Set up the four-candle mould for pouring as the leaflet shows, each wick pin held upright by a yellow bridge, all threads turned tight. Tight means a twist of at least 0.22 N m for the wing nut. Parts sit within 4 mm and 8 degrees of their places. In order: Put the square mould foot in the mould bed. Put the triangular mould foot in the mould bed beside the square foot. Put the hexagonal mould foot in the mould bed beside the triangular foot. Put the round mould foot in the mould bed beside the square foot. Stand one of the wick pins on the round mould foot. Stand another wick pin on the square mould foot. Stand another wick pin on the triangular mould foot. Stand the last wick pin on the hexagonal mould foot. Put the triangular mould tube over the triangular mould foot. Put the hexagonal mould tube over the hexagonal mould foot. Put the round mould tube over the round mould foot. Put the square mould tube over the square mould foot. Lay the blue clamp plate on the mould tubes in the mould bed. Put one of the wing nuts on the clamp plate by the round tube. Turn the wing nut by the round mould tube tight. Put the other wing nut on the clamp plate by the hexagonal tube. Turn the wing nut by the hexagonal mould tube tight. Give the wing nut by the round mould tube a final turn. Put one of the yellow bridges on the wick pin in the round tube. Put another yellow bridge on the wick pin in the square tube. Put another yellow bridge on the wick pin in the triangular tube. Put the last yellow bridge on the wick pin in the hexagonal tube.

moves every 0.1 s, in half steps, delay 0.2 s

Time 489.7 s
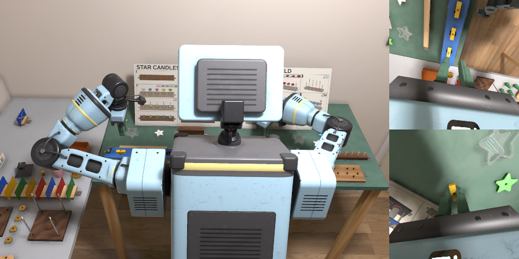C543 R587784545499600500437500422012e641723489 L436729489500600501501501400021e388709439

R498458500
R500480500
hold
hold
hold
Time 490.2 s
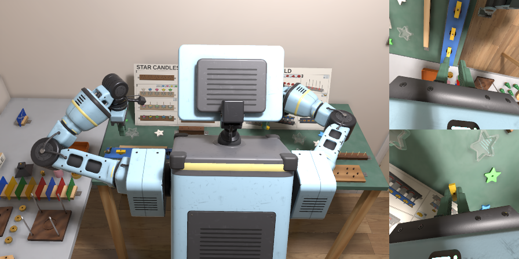C543 R587770544499600500437500422012e641716489 L436730488500600501501501400021e388709439

B498502505
B493507518
B487514536
R494496498 B481520552
B477523560
R498498498 B477523559
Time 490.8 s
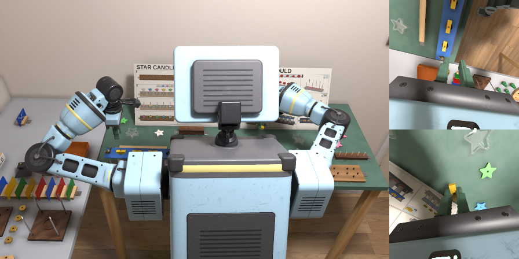C543 R577771545499600500441499419012e634716492 L430729481500600500506500400021e383709429

B480519550
B486514536
B494506518
hold
hold
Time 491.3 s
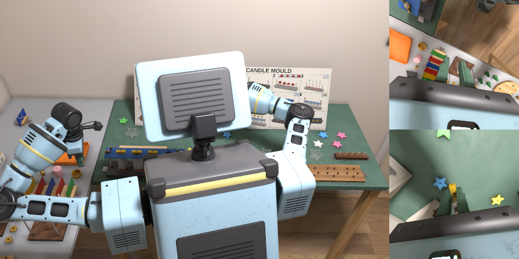C543 R540770539500600500457500410012e604716499 L406730449500600501524501403021e370709388

hold
hold
hold
hold
hold
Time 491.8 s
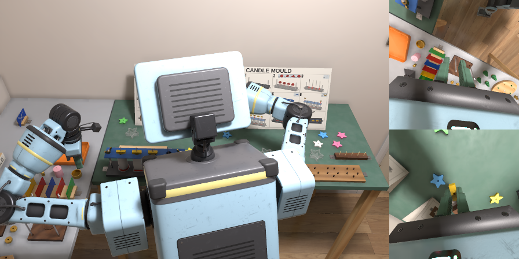C543 R537770539499600500459500409012e603716499 L405729447500600500526501403021e370709387

hold
hold
R487488487500496500500
R469476474500492500500
R444470457500488500500
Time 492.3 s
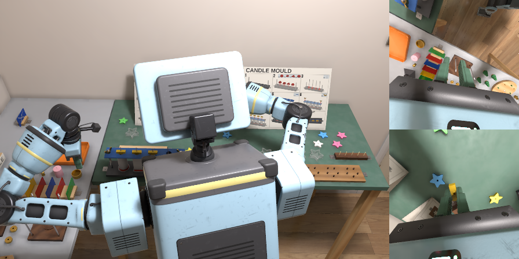C543 R537770539499600500459500409012e603716499 L405730447500600501526501403021e370709387

R425472442500484500500
R418474433500480500500
R418474431500480500500
R416474431500480500500
R416474433500480500500
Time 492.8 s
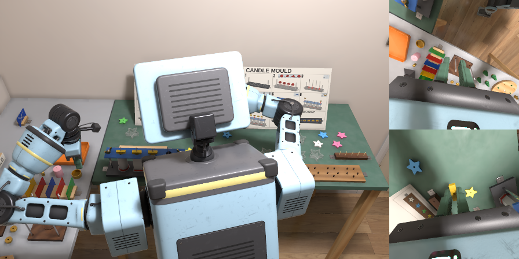C543 R519763525499600500473500404012e595714502 L405730447500600501526501403021e370709387

R416474433500480500500
R418474433500480500500e422480504
R420474433498482500500e422478500
R423476436498482500500e424480494
R441482453500486502500
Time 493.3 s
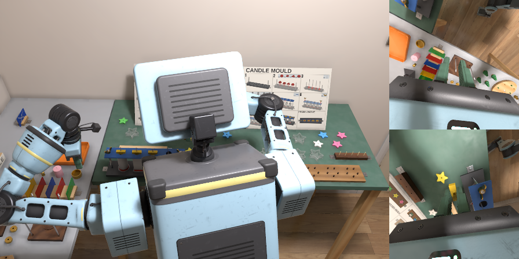C543 R499756508500600500489500401012e576710504 L405730447500600500526501403021e370709387

R460492470500490502500
R481502483
hold
hold
hold
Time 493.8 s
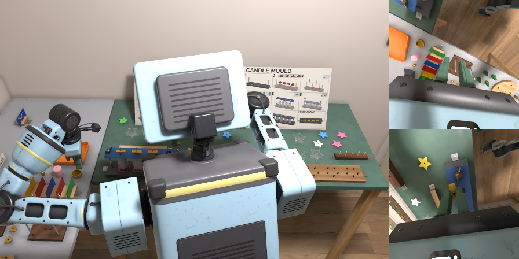C543 R485752496499600499500499400012e562707502 L405730447500600500526500403021e370708386

R498500500
R494500500
R490500499
R490498497
R490498497
R490500497
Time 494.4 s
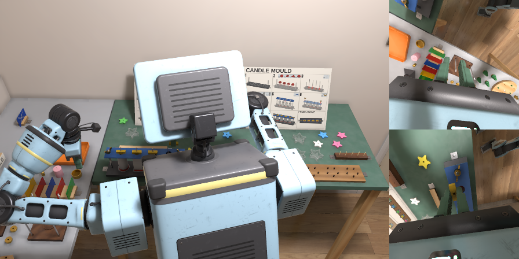C543 R483752496499600499500499400012e561707502 L405730447500600501526501403021e370708386

R490500497
R488500497502502500500
R488498497
R490498497
R490500497
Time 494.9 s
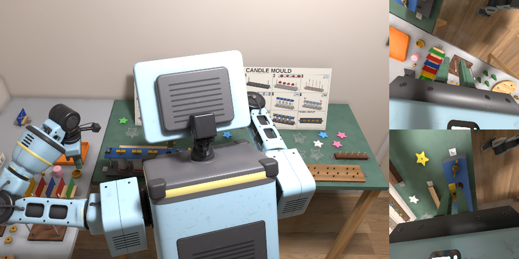C543 R480752496499600500499500400012e558706501 L405730447500600501526501403021e370708387

R490500497
R490502497
R492504498
R496506498
R498508500
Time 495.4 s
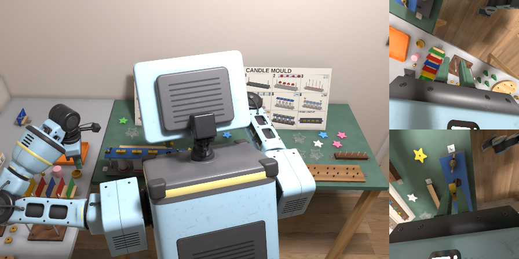C543 R478752495499600500499500400012e555706501 L405730447500600501526501403021e370708387

R500510500
R500510498
R500510496
R502510496500500498500
R502510496
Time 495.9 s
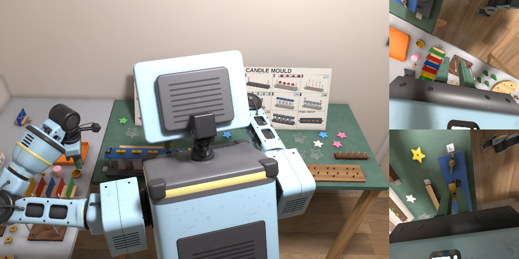C543 R477755494499600500499500400012e555707501 L405730447500600501526501403021e370708387

R502510496
R502510496
R502510496
R500510496
R500510498
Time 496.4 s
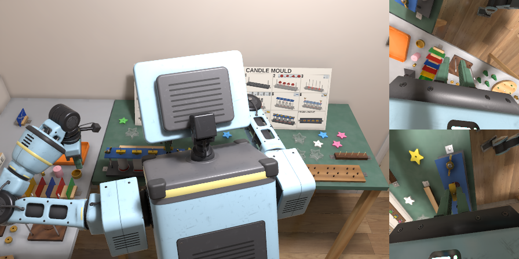C543 R478757493500600500499500400012e555709501 L405730447500600501526501403021e370708386

R500510498
R500510500
R500510500
R500510500
R500512500
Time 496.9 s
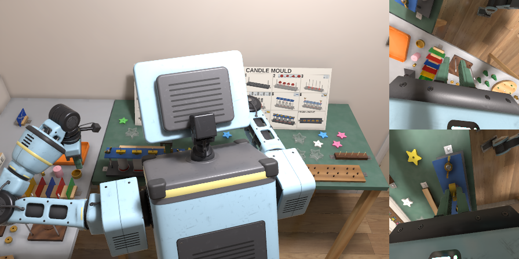C543 R478760493500600500499500400012e555710501 L405730447500600501526501403021e370708386

R500512500
R500508500
hold
R500500500
hold
hold
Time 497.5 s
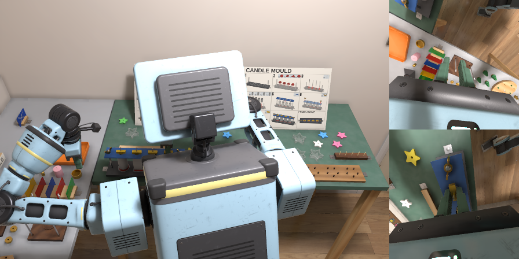C543 R478762493500600500499500400012e555712501 L405729447500600501526501403021e370708386

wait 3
R500500500500500500510
R500500500500500500509
hold
hold
R502486500
R502454500
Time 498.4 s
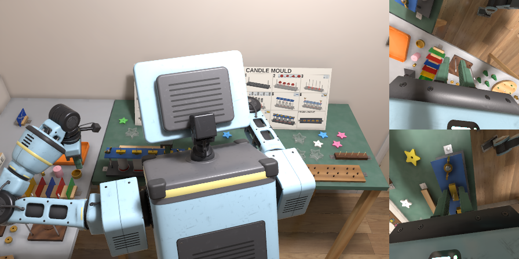C543 R478762493500600500499500400021e555711501 L405730447500600501526501403021e370708386

R504434496
R515438487
R532444472
R550440457
R563432445500500500540e548450503
